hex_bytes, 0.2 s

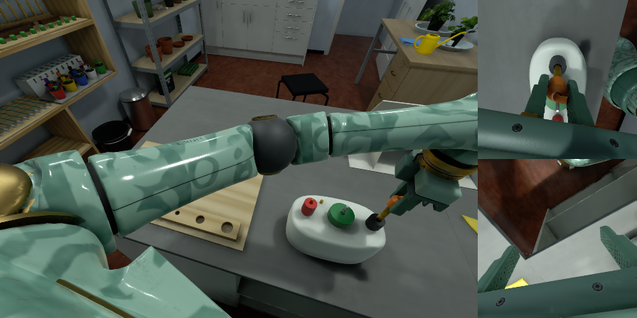R 369 410 -57, 0 100 0, -82 0 57, 110. L 329 373 219, 1 100 1, -46 1 -89, 24. Base. Head 35 47. Camera 598, 0 74 68, 100 0 0

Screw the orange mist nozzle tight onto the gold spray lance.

8008008008008008000008007FA7FE800800800ABE800800800800800
